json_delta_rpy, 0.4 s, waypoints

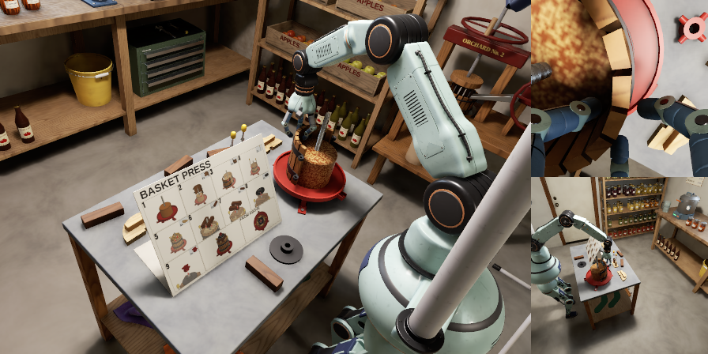R 529 -215 926, -11 0 -99, 99 0 -11, 37, tips 0 -27 147, 23 14 146, -23 13 146. Base. Camera 9 715 1634, 41 -63 -66, -75 -65 15

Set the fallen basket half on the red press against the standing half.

{"arm": {"position": {"x": -1.2, "y": 16.5, "z": 105.8}, "rotation": {"roll": 3.7, "pitch": 1.3, "yaw": -19.7}, "grip": 0.27, "thumb": {"thumb_x": 0.0, "thumb_y": 0.1, "thumb_z": 0.0}, "index": {"index_x": 0.2, "index_y": 0.0, "index_z": -0.1}, "middle": {"middle_x": 0.2, "middle_y": 0.1, "middle_z": 0.1}}, "base": {"forward": 0.0, "left": 0.1, "turn_left": 0.0}}
